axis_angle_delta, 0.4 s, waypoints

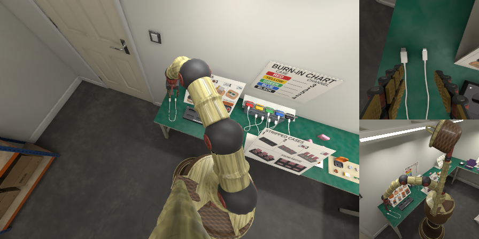R 565 471 122, 4 2 -100, 35 -94 0, 50. Base. Camera 32 219 1092, 33 12 -93, 35 -94 0

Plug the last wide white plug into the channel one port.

position: -0.3 3.6 -2.7; rotation: -0.48 0.88 0.05 2.6
base: 0.0 0.0 0.0
